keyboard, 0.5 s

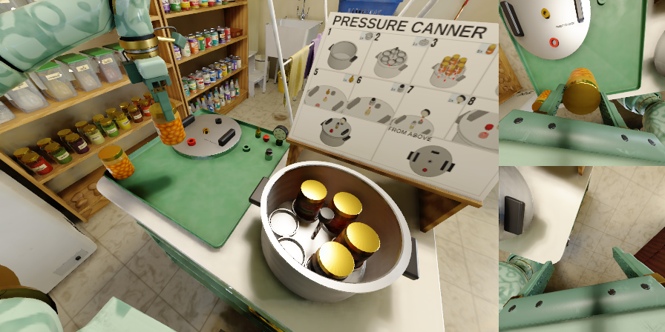R 435 274 30, -1 100 1, 100 1 8, 110. L -211 233 422, 1 100 0, 58 -1 -82, 62. Base. Head 21 46. Camera 474, 0 72 70, 100 0 0

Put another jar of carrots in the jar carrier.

L> d101 r6 s61 e17 x10
